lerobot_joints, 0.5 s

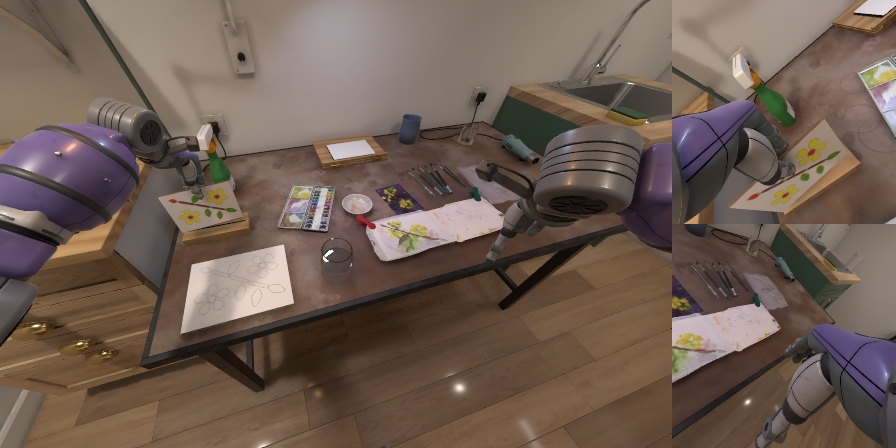R joints 106 95 -81 141 54 -100 109, 351 -400 193, -1 2 -100, 43 -90 -2, 96, tips 15 -12 123, 21 106 124, 4 106 125, -13 107 122. L joints 98 25 -54 62 45 -74 24, 704 174 163, -7 3 -100, -100 6 7, 0, tips 15 -39 124, 20 -54 126, 4 -52 125, -13 -49 121. Torso joints 392. Base. Camera 176 -22 522, 66 -19 -72, -28 -96 0
{"right_j1.pos": 106.4, "right_j2.pos": 94.6, "right_j3.pos": -81.0, "right_j4.pos": 141.5, "right_j5.pos": 54.1, "right_j6.pos": -99.9, "right_j7.pos": 109.2, "right_grip.pos": 100, "right_thumb_x.pos": 15.0, "right_thumb_y.pos": -12.1, "right_thumb_z.pos": 123.0, "right_index_x.pos": 21.0, "right_index_y.pos": 105.7, "right_index_z.pos": 124.2, "right_middle_x.pos": 3.9, "right_middle_y.pos": 105.9, "right_middle_z.pos": 125.5, "right_ring_x.pos": -12.5, "right_ring_y.pos": 106.7, "right_ring_z.pos": 121.6, "left_j1.pos": 98.1, "left_j2.pos": 24.5, "left_j3.pos": -53.6, "left_j4.pos": 62.4, "left_j5.pos": 45.1, "left_j6.pos": -73.9, "left_j7.pos": 24.1, "left_grip.pos": 0, "left_thumb_x.pos": 15.3, "left_thumb_y.pos": -39.2, "left_thumb_z.pos": 124.1, "left_index_x.pos": 20.1, "left_index_y.pos": -54.0, "left_index_z.pos": 125.5, "left_middle_x.pos": 4.3, "left_middle_y.pos": -51.7, "left_middle_z.pos": 124.8, "left_ring_x.pos": -12.6, "left_ring_y.pos": -49.0, "left_ring_z.pos": 121.5, "t1.pos": 391.9, "forward.pos": 0.0, "left.pos": 0.0, "turn_left.pos": 0.0}

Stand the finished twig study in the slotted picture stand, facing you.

{"right_j1.pos": 107.5, "right_j2.pos": 107.7, "right_j3.pos": -84.1, "right_j4.pos": 133.8, "right_j5.pos": 53.7, "right_j6.pos": -94.5, "right_j7.pos": 106.4, "right_grip.pos": 100, "right_thumb_x.pos": 14.9, "right_thumb_y.pos": -12.0, "right_thumb_z.pos": 123.1, "right_index_x.pos": 21.1, "right_index_y.pos": 105.6, "right_index_z.pos": 124.3, "right_middle_x.pos": 3.9, "right_middle_y.pos": 105.8, "right_middle_z.pos": 125.5, "right_ring_x.pos": -12.6, "right_ring_y.pos": 106.7, "right_ring_z.pos": 121.6, "left_j1.pos": 98.8, "left_j2.pos": 21.2, "left_j3.pos": -53.6, "left_j4.pos": 53.1, "left_j5.pos": 44.8, "left_j6.pos": -68.0, "left_j7.pos": 19.8, "left_grip.pos": 0, "left_thumb_x.pos": 14.7, "left_thumb_y.pos": -56.2, "left_thumb_z.pos": 117.2, "left_index_x.pos": 19.8, "left_index_y.pos": -42.3, "left_index_z.pos": 120.8, "left_middle_x.pos": 4.6, "left_middle_y.pos": -47.0, "left_middle_z.pos": 122.6, "left_ring_x.pos": -12.6, "left_ring_y.pos": -47.5, "left_ring_z.pos": 120.7, "t1.pos": 391.8, "forward.pos": 0.0, "left.pos": 0.2, "turn_left.pos": 0.0}
